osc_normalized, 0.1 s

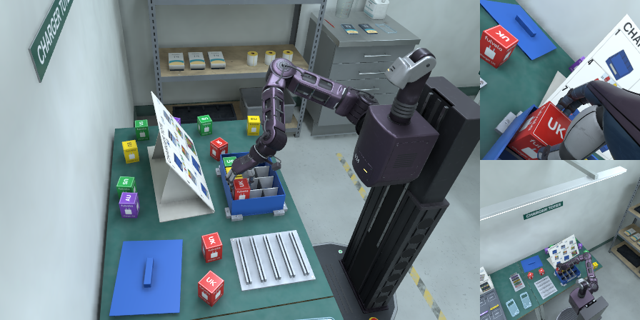R 509 -60 127, 1 -3 -100, 100 0 1, 46, tips 13 8 105, 20 67 105, 5 67 105, -8 35 47, -19 35 43. Base. Camera 737 810 998, -19 -74 -65, -98 20 6

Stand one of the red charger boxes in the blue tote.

[0.002, 0.000, -0.031, 0.000, 0.000, 0.000, 0.23, 0.000, 0.000, 0.000, 0.000, 0.000, 0.000, 0.000, 0.000, 0.000, 0.000, 0.000, 0.000, 0.000, 0.000, 0.000, 0.000, 0.000, 0.000]
